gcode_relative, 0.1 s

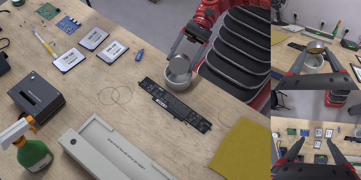R 609 -372 266, 0 0 -100, 0 100 0, 80. L 604 4 89, 96 17 -21, 24 -91 33, 62. Camera 1087 307 862, -36 -38 -85, -66 75 -6

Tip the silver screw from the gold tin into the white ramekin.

T2 G91 G1 X0.0 Y0.0 Z0.0 A0.0 B0.0 C0.0 S46.0
